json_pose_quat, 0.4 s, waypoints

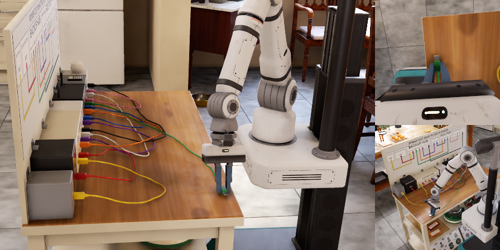R 300 391 774, -1 27 -96, 100 5 0, 14. Base. Camera 555 1654 1471, -11 -92 -37, -99 11 3
{"arm": {"position": [0.300, 0.391, 0.774], "rotation": [0.096, -0.684, -0.717, -0.094], "gripper": 0.014}, "base": [0.000, 0.000, 0.000]}

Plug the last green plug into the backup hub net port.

{"arm": {"position": [0.367, 0.352, 0.830], "rotation": [0.080, -0.797, -0.588, -0.109], "gripper": 0.000}}
